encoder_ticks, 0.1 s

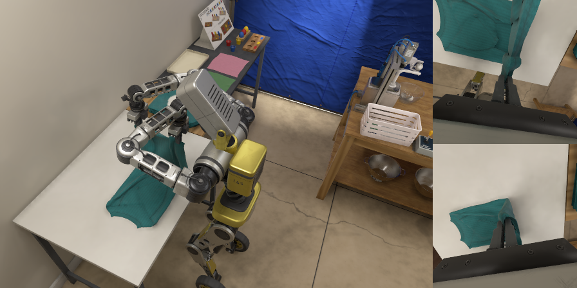R joints 108 13 -98 72 -75 90 -124, 511 -31 282, 7 1 -100, 5 -100 0, 4. L joints 105 8 -81 111 -75 96 107, 291 -38 285, 5 0 -100, 4 -100 0, 5. Torso joints 430. Base. Camera -294 845 1385, 28 -63 -73, -90 -44 4
3280,2192,937,2872,1191,3068,639,4,3244,2138,1126,3312,1195,3135,3268,5,430,0,0,2048

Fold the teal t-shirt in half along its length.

3281,2212,936,2889,1189,3068,647,0,3244,2126,1127,3303,1193,3134,3260,0,430,0,0,2062
